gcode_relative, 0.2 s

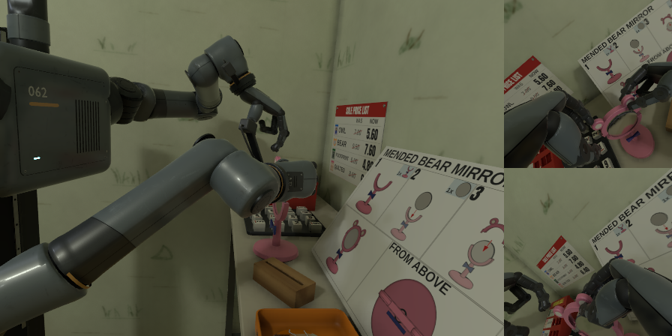R 549 106 204, -28 95 -14, 96 28 2, 4, tips 16 37 123, 24 57 125, 6 58 124, -13 42 57. L 489 190 247, 0 -1 -100, -95 -31 1, 32, tips 16 -23 123, 26 -71 125, 6 -71 125, -13 -40 67. Base. Camera 577 -504 309, -16 97 -17, 98 18 7

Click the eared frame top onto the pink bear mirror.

T1 G91 G1 X1.4 Y1.0 Z-4.1 A0.6 B0.5 C0.0 S0.0
T2 G91 G1 X0.0 Y0.0 Z0.0 A0.0 B0.0 C0.0 S31.8
